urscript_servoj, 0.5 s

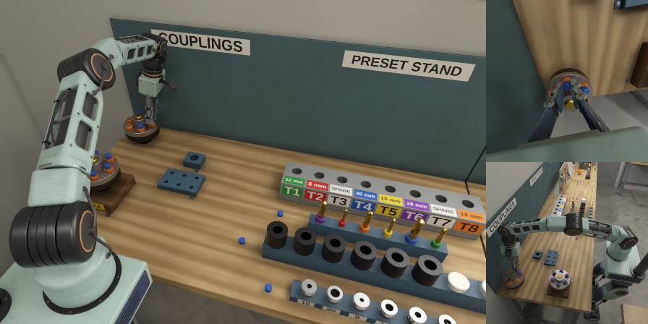R joints -23 63 -26 48 37 74 83, 681 204 109, -2 21 -98, -99 -11 0, 17. Torso joints 405. Base. Camera -225 -414 797, 72 21 -66, 28 -96 -1
servoj([-0.3941, 1.1049, -0.4569, 0.8305, 0.6471, 1.2993, 1.4425])
rq_move(224)
set_torso([0.405])
set_base([0.000, 0.000, 0.0000])

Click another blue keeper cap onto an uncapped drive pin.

servoj([-0.3952, 1.1027, -0.4570, 0.8347, 0.6467, 1.2968, 1.4417])
rq_move(197)
set_base([0.000, 0.000, 0.0001])
